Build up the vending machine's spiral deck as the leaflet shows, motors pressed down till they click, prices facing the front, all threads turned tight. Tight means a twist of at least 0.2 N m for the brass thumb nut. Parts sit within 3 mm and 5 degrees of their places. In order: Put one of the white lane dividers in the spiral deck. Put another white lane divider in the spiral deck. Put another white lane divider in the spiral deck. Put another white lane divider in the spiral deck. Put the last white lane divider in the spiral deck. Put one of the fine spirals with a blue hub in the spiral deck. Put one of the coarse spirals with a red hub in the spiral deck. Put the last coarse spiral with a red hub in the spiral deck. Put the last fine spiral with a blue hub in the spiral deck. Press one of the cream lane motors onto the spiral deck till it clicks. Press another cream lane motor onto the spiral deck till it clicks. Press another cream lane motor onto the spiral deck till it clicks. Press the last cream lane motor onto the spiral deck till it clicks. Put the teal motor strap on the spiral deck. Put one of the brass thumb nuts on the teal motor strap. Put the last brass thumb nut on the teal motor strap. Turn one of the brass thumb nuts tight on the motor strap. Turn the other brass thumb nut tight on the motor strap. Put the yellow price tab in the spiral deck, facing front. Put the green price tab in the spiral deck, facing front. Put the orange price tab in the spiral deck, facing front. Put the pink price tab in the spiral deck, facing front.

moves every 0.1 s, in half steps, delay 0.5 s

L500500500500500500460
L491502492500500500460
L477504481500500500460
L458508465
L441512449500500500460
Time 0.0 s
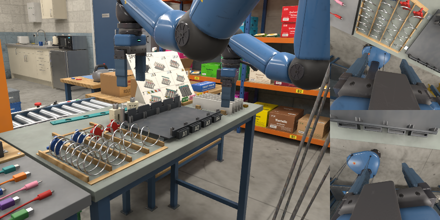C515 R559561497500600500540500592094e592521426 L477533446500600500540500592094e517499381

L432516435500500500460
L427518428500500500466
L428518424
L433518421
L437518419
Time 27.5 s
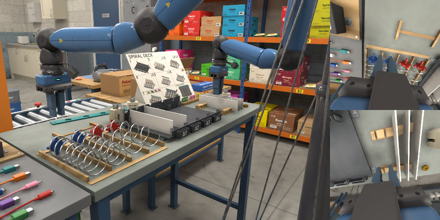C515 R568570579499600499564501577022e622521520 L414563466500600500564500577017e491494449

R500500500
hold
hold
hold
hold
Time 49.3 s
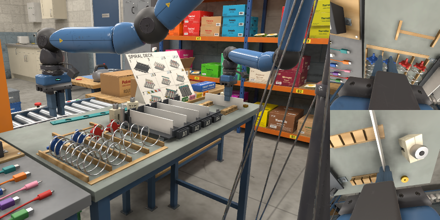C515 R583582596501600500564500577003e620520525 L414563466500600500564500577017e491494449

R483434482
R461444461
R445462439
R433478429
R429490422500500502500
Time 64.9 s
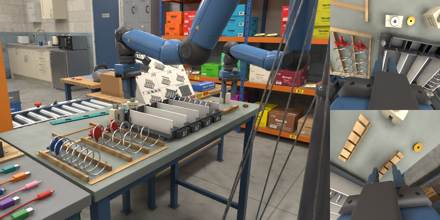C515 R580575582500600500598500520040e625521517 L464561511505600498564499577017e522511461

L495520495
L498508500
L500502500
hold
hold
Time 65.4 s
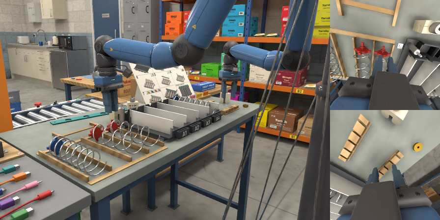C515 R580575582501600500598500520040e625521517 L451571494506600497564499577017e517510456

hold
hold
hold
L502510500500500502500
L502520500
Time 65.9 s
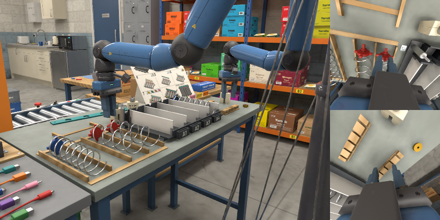C515 R580575582500600500598500520040e625521517 L451573494505600496564499577017e517510457

L502520500
L502516502
hold
L500502500500500502500
hold
hold
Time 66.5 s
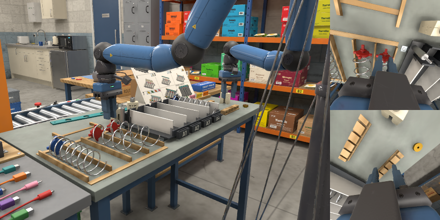C515 R580575582500600500598500520040e625521517 L451576494505600496564500577017e517510457

hold
L500500500500500500483
hold
hold
hold
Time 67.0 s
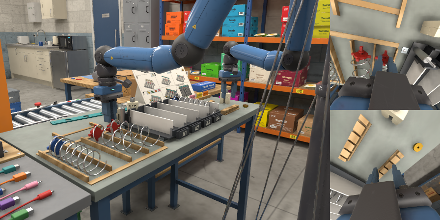C515 R580575582500600500598500520040e625521517 L451577494504600496564501577017e518510457

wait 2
L500488498
L500470498
L502450500
L505430505
L515424517
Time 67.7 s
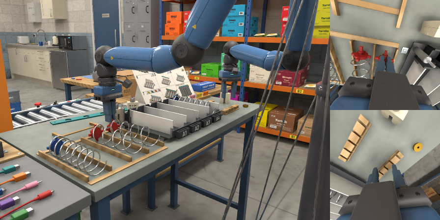C515 R580575582501600500598500520040e625521517 L451577495504600496564501577007e518510457

L529428539
L545440558500500500500
L554452573502500500500
L559466578
L561476580502500500500
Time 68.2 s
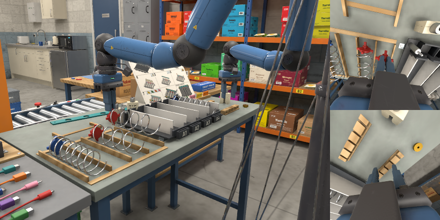C515 R580575582501600500598500520040e625521517 L453563496503600496564501577007e519510457

L562482583
L562486583502500500500
L562492583504500503500
L562496583
L562500583
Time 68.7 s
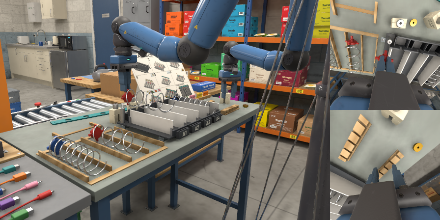C515 R580575582501600500598500520040e625521517 L467551515503600497564501577007e523510464

L562504585502500500500
L561510580
L558514575502500500500
L547522561
L531528539502500500500
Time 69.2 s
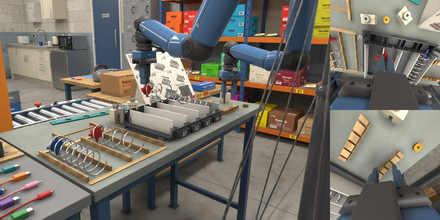C515 R580575582501600500598500520040e625521517 L484550538501600498564501577007e528507474

L514528519
L505522505
L500514498
hold
hold
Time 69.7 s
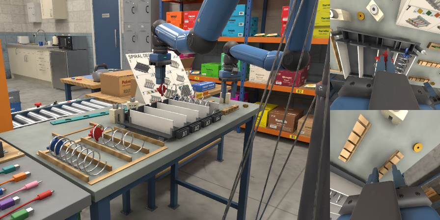C515 R580575583501600500598500520040e625521517 L498555556500600499564500577007e532503484

hold
hold
hold
hold
hold
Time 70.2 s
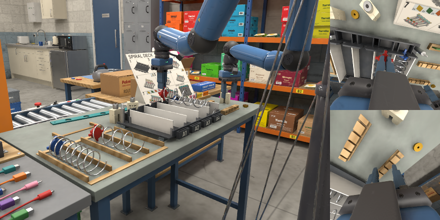C515 R580575582501600500598500520040e625521517 L498558557500600500564500577007e532503484

L502508500500502500500
L502520502
L502532500
L500538500
L500542498
L500538498
L500528498
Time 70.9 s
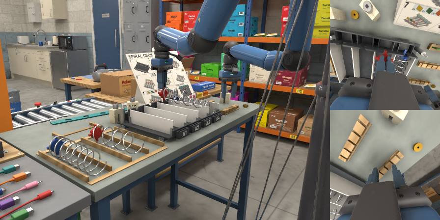C515 R580575582501600500598500520040e625521517 L499560557500600500565500576007e532503484

L500518500
hold
hold
hold
L502500498500500500510
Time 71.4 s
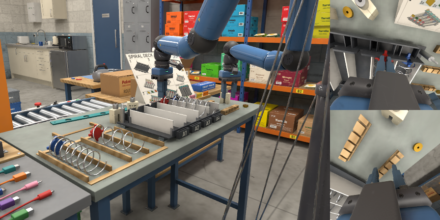C515 R580575582501600500598500520040e625521517 L499571557500600500565500576007e532502485

hold
hold
L500500500
L500490500
L500472500
L495458495
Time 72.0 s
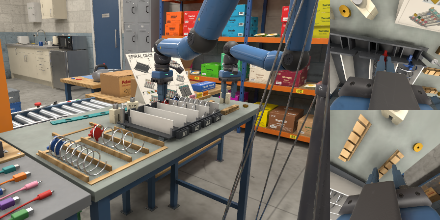C515 R580575582501600500598500520040e625521517 L499572557500600500565500576014e532503485

L489452485
L476456466
L459464444500500498500
L444474427498500498500
L437482419
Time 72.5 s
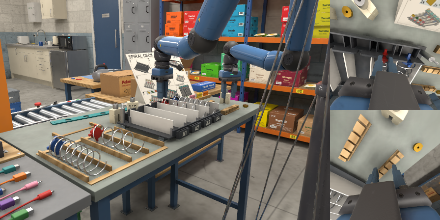C515 R580575582501600500598500520040e625521517 L498567557500600500565500576017e532503484

L436490417
L438496417498500498500
L437498419
L436500417496500499500
L436504417
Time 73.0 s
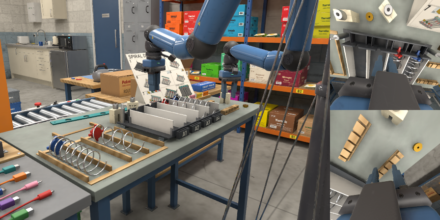C515 R580575582500600500598500520040e625521517 L486558541501600500565499576017e529508474

L438506417498500500500
L438508417
L435512419498498500500
L437516419
L437518419498500500500
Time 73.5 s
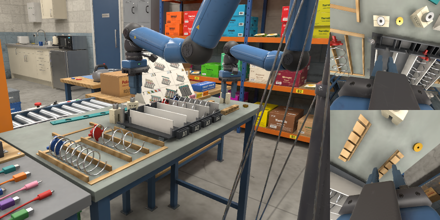C515 R580575582500600500598500520040e625521517 L469558518502600499565500576017e524510464

L439522420
L441528422498500500500
L448534434
L461538451498500500500
L478536471
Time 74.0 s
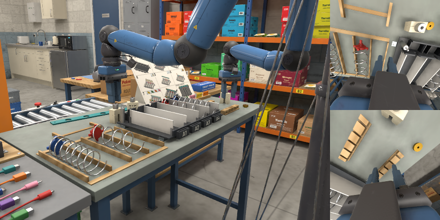C515 R580575582500600500598500520040e625521517 L451561496504600498564499577017e518510457

L490524488
L498514498
hold
L502500500
hold
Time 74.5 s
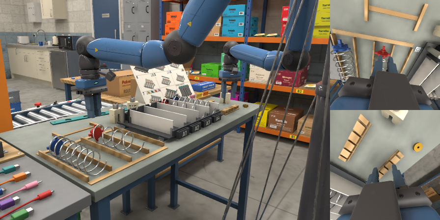C515 R580575582501600500598500520040e625521517 L439571480505600497564499576017e511507453

hold
L500500500
hold
hold
L502510500
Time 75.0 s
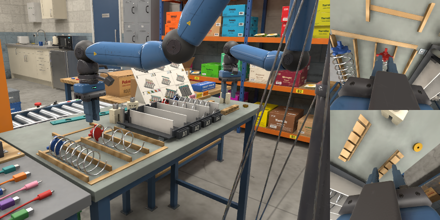C515 R580575582500600500598500520040e625521517 L439573480504600496564500577017e511507453

L502520500
L502522500498498500500
L500516502
hold
hold
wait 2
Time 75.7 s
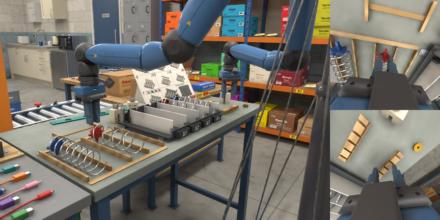C515 R580575582500600500598500520040e625521517 L439576480504600496564500577017e510507453

L500500498500500500483
hold
hold
hold
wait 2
L502496500
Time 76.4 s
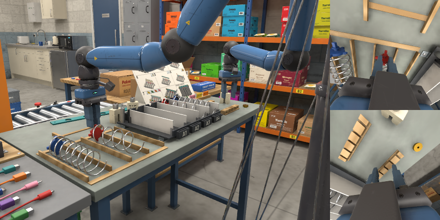C515 R580575582501600500598500520040e625521517 L439577480505600496564500577017e510507453

L502482500
L500462502
L502440502
L507426508
L521424525500500500500
L537432547502500500500
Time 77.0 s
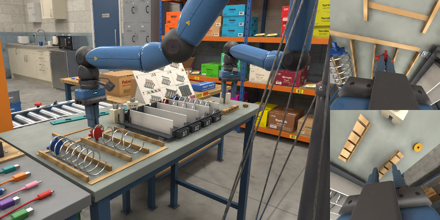C515 R580575582501600500598500520040e625521517 L440577480505600496564500577007e510507453

L550446564
L556460573
L559472580502500500500
L560478582
L561484580502500500500
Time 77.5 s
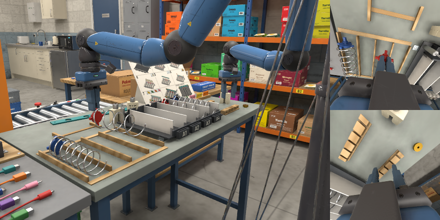C515 R580575582501600500598499520040e625521517 L442559484504600496564501577007e513509454

L561490580502500502500
L563494581
L562498583502500500500
L560502582
L560506582502502500500
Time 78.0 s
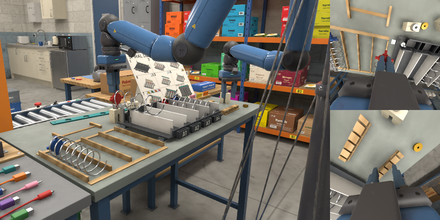C515 R580575582501600500598499520040e625521517 L458550505503600497564500577007e520510461

L558514575504502501500
L553520568
L539524549502500500500
L522528529
L508526510
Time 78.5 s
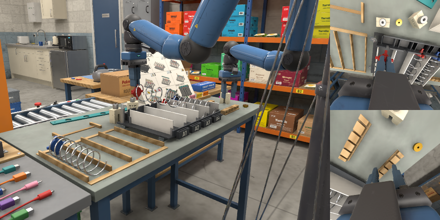C515 R580575582501600500598500520040e625521517 L475550527501600498564500577007e526508470

L502518500
L500510498
hold
hold
hold
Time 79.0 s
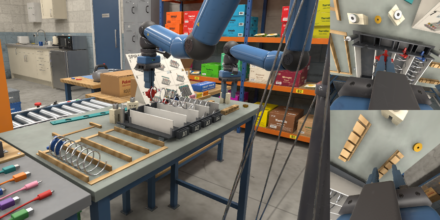C515 R580575582500600500598500520040e625521517 L486557541501600500564500577007e529507475

hold
hold
hold
L498508498498500500500
L500520498
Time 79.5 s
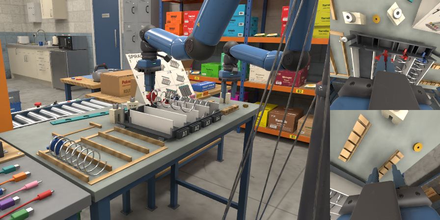C515 R580575582500600500598500520040e625521517 L486559541501600500564500577007e529508475

L500532500
L500538500
L500540500
L500538498
L502528498
L502518498
